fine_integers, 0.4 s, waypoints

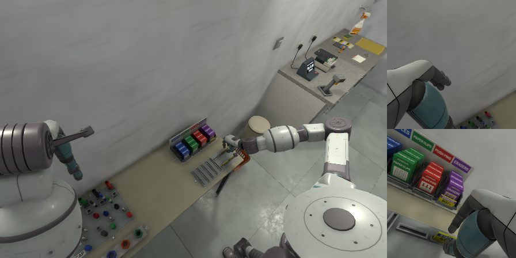R 609 -345 44, 7 0 -100, 98 -16 7, 7, tips 21 39 153, 23 77 155, 9 55 93. L 681 423 686, 0 0 -100, -100 0 0, 119, tips 21 14 152, 30 -130 154, 6 -130 154. Base. Camera 280 344 1197, 41 -42 -81, -63 -77 8
60868,-34537,4401,23540,20047,847,660,2148,3879,15292,2345,7682,15512,882,5475,9297,68113,42280,68591,22205,-22201,49,11900,2149,1370,15189,2992,-12967,15357,582,-13017,15447,0,0,0

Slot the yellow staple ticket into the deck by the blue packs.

60829,-34500,4416,23542,20050,854,10,2148,4279,15292,2445,7082,15512,882,5475,9306,68100,42301,68571,22204,-22200,52,11900,2149,1370,15189,2992,-12967,15357,582,-13017,15447,11,5,1
